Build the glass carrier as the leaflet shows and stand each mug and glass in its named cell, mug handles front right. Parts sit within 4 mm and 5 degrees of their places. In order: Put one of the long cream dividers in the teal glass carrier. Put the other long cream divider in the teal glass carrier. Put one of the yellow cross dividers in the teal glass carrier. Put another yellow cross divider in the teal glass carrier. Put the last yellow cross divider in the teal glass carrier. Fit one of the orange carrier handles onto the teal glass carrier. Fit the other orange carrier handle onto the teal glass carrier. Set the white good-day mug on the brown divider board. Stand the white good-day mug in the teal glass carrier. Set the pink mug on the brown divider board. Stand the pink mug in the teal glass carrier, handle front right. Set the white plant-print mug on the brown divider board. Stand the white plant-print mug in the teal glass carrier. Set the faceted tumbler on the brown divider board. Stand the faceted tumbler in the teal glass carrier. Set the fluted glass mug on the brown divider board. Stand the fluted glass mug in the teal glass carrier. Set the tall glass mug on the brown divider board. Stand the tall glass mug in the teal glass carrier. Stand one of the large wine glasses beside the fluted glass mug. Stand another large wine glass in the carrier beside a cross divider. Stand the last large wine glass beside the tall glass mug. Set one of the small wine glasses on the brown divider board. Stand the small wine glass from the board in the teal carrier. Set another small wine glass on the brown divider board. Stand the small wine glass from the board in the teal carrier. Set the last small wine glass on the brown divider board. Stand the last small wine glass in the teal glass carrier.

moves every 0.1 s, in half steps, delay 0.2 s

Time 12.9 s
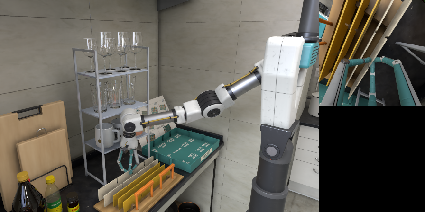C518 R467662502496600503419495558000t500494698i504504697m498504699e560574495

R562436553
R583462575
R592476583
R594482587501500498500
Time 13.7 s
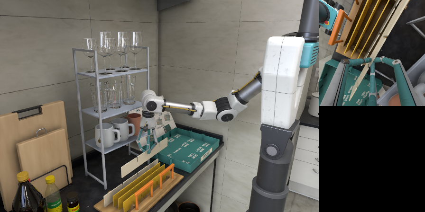C518 R491648526496600504418495557000t500494698i504504697m498504699e585588518

R568484605501484498500
R563484609500478500500
R557484612500474500500
R554486615502476500500
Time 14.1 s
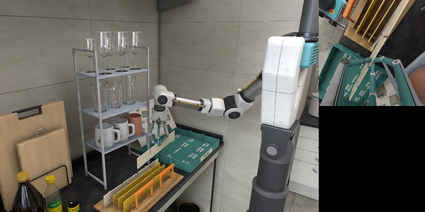C518 R504646545496600504413495549000t500494698i504504697m498504699e596587530

R550488616501480498500
R549494614501488498500
R547498614502496500500
R547504614504506499500
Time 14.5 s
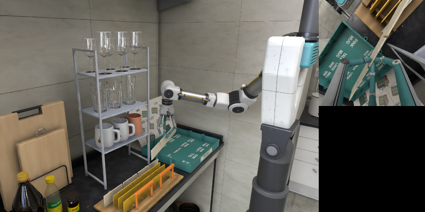C518 R513644566497600504408496538000t500494698i504504697m498504699e604582540

R547510614504516499500
R546516615504524499500
R543520613504528501500
R539530598504526501500
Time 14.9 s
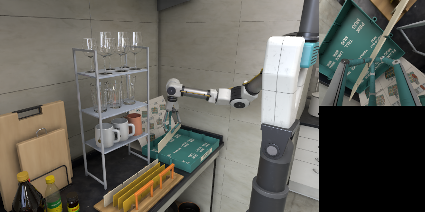C518 R521646587497600505411495545000t500494698i504504697m498504699e607578545

R532536577504522501500
R519536545504514499500
R508532519
R502520501
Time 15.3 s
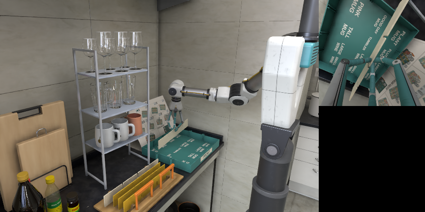C518 R527653603498600507418495557000t500494698i504504697m498504699e606576547

hold
hold
hold
hold
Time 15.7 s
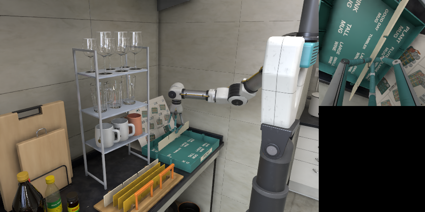C518 R527656603499600508418494557000t500494698i504504697m498504699e605576546

hold
R499496496
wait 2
R499496496502502501500
R500496498502504501500
R500498498502506501500
R500496500502506501500
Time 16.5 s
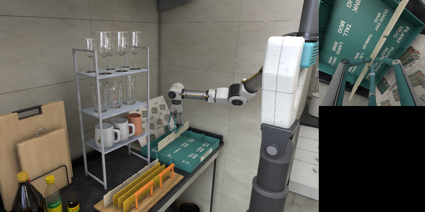C518 R527656603498600508418494558000t500494698i504504697m498504699e605576546

hold
hold
hold
hold
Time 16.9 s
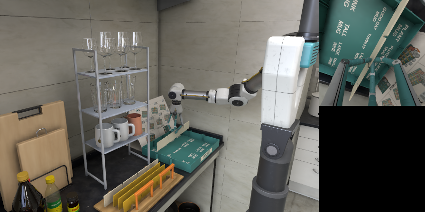C518 R527656603498600510420493560000t500494698i504504697m498504699e606577546

R501498498502500500500
R501506498
R501516498
R501522496
R501520496
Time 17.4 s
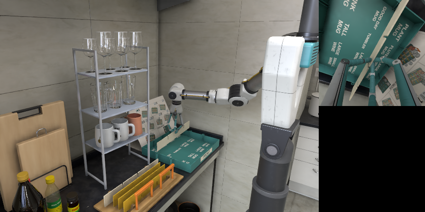C518 R527657603498599510420492560000t500494698i504504697m498504699e605577545

R499514496
R499506494
R499506494
R501508496
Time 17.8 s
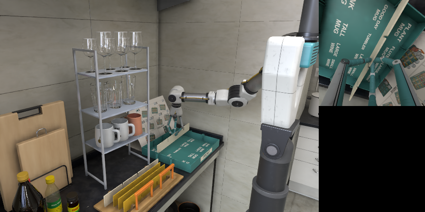C518 R527661603498599510420492560000t500494698i504504697m498504699e604578544

R501514496
R499518496499500502500
R499522496
R501524496497500503500
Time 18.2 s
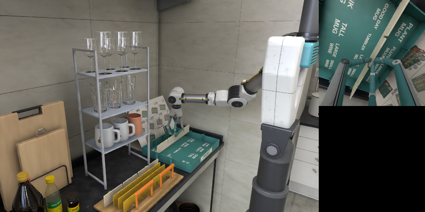C518 R527663603498599510420492560000t500494698i504504697m498504699e604578544

R499526496495500503500
R499528496495500503500i462476475
R499526496495500503500
R499520496
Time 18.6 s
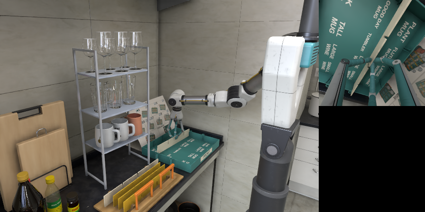C518 R527668604497600508420493560000t500494698i504504697m497504699e602578543

R501510496
R501502496500500502500
hold
hold
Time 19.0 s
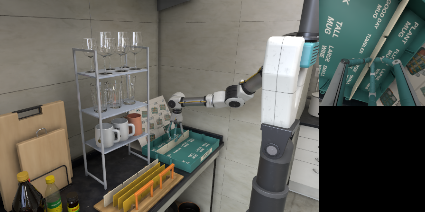C518 R527671604496600506420493560000t500494698i504504697m498504699e600578542

hold
R501498496t500517493i479487490m522486489
Rt500501500i500500501m500500501
Rt500499500i501500500m499500500
Rt500499499i501500499m499500499
Rt500499499i501500499m499500499
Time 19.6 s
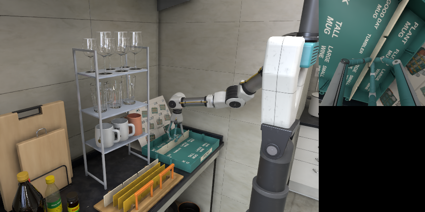C518 R527671604495600506421492560003t500492698i506506699m496506700e601578542

Rt500498500i502500500m498500500
Rt500492501i506502501m490504500
R501496498t500491501i507502501m488504500
Rt500495501i506502501m491503500
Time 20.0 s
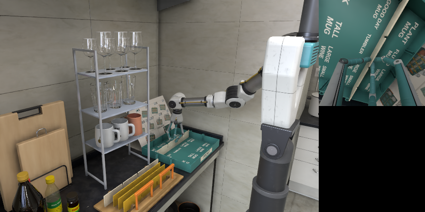C518 R527672603495600506421492560009t500488698i509506698m493507699e601578542

Rm498500501
R501486498
R501466498m501499500e510492514
R499442488e523494519
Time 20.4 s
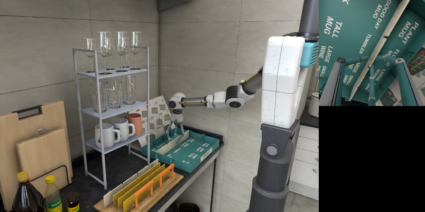C518 R527671604495600506421492560021t500483699i514508699m485509700e601578542

R496416472
R488414441
R481426410498500499500
R473446385
